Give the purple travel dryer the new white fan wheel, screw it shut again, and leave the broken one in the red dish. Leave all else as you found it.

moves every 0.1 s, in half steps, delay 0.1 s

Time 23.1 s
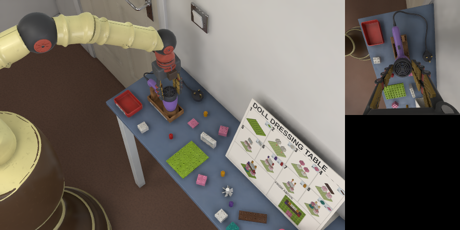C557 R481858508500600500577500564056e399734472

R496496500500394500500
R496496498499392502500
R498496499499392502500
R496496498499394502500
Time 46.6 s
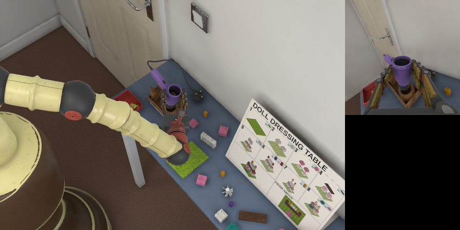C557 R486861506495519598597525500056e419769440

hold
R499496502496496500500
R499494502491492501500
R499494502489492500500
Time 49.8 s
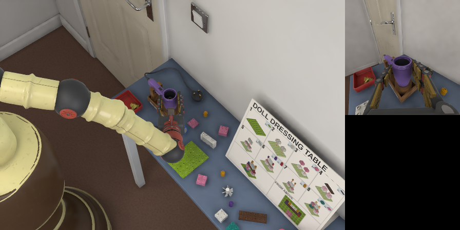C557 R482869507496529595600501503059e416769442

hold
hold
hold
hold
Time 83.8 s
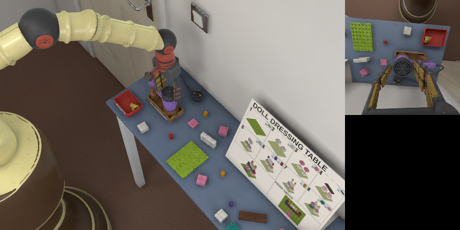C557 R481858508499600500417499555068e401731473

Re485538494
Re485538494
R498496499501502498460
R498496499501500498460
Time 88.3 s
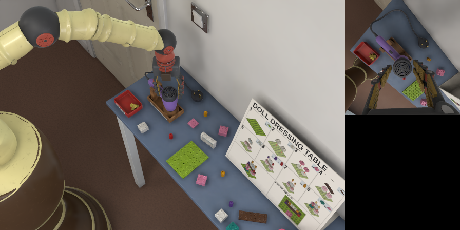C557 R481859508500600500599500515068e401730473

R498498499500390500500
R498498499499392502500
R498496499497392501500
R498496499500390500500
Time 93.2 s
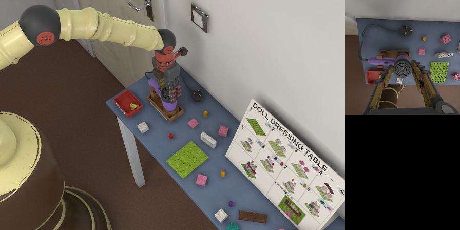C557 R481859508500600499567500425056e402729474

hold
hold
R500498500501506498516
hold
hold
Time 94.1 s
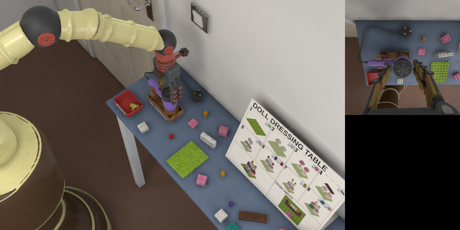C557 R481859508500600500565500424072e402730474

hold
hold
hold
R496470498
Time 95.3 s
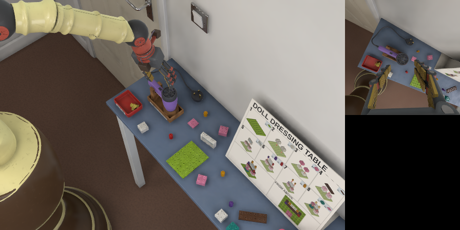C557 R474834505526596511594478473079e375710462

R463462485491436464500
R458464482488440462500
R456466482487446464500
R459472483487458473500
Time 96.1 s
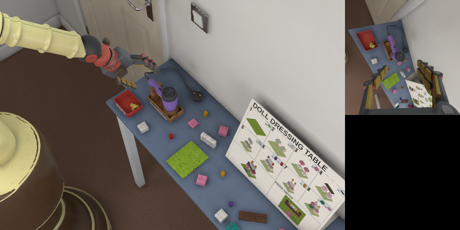C557 R461824500550584523578445530090e349704452

R501498498500500500500
hold
hold
hold
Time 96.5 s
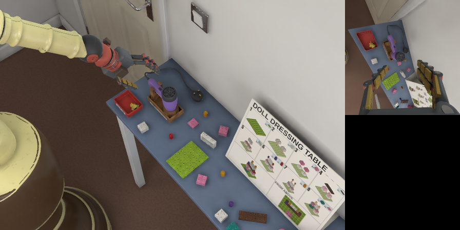C557 R461824500550584523578446530090e349704452

hold
hold
hold
hold
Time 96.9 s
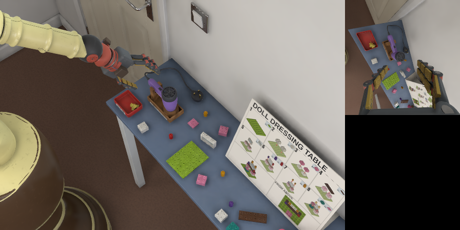C557 R461824500550584522578446530090e349704452

hold
hold
hold
hold
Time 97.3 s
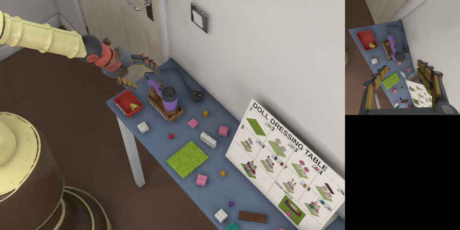C557 R461824500550584522578446530090e349704452

done
